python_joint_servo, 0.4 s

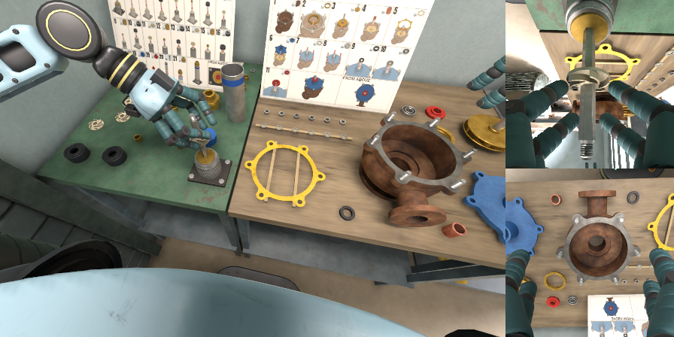R joints 137 61 -103 99 -62 114 132, 402 -299 1121, 0 0 -100, 0 100 0, 112, tips 19 -66 131, 19 66 131, -19 66 131, -19 -66 131. L joints 91 83 -81 126 127 -69 -139, 375 172 982, 1 -67 -74, 100 3 -1, 38, tips 19 25 131, 19 -28 132, -19 -18 130, -19 18 130. Torso joints 604. Base. Camera 120 15 1289, 52 11 -85, 21 -98 0
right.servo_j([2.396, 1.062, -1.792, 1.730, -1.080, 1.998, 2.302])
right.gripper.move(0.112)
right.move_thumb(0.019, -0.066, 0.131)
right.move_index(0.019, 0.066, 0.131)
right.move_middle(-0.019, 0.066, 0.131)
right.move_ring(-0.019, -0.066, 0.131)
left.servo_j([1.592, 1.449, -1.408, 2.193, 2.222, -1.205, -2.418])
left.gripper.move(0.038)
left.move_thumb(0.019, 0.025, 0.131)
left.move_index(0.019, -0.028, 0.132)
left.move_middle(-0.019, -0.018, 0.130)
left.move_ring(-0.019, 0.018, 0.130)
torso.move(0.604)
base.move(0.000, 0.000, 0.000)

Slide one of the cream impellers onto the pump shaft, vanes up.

left.servo_j([1.478, 1.466, -1.473, 2.216, 2.134, -1.087, -2.502])
left.gripper.move(0.023)
left.move_thumb(0.018, 0.020, 0.129)
left.move_index(0.022, -0.018, 0.129)
left.move_middle(-0.019, -0.015, 0.129)
left.move_ring(-0.019, 0.015, 0.129)
